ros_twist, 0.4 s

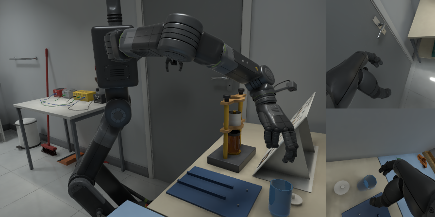R 444 -533 192, 0 0 -100, -1 -100 0, 74, tips 15 2 125, 24 91 125, 6 91 125, -10 40 66, -22 39 60. L 324 426 344, 0 0 -100, -100 -10 0, 70, tips 15 -4 124, 24 -89 126, 6 -90 126, -10 -40 66, -22 -39 59. Base. Camera 41 -1089 503, 12 96 -27, 99 -14 -5

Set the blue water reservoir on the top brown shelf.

right_twist: {linear: {x: -0.005, y: -0.057, z: -0.102}, angular: {x: 0.01, y: 0.02, z: -0.02}}
right_gripper: {position: 0.074}
right_thumb: {thumb_x: 0.000, thumb_y: 0.000, thumb_z: 0.000}
right_index: {index_x: 0.000, index_y: 0.000, index_z: 0.000}
right_middle: {middle_x: 0.000, middle_y: 0.000, middle_z: 0.000}
right_ring: {ring_x: 0.000, ring_y: 0.000, ring_z: 0.000}
right_little: {little_x: 0.000, little_y: 0.000, little_z: 0.000}
left_twist: {linear: {x: -0.001, y: -0.001, z: 0.001}, angular: {x: 0.00, y: 0.00, z: 0.00}}
left_gripper: {position: 0.071}
left_thumb: {thumb_x: 0.000, thumb_y: 0.000, thumb_z: 0.000}
left_index: {index_x: 0.000, index_y: 0.000, index_z: 0.000}
left_middle: {middle_x: 0.000, middle_y: 0.000, middle_z: 0.000}
left_ring: {ring_x: 0.000, ring_y: 0.000, ring_z: 0.000}
left_little: {little_x: 0.000, little_y: 0.000, little_z: 0.000}
cmd_vel: {linear: {x: 0.000, y: 0.000}, angular: {z: 0.000}}
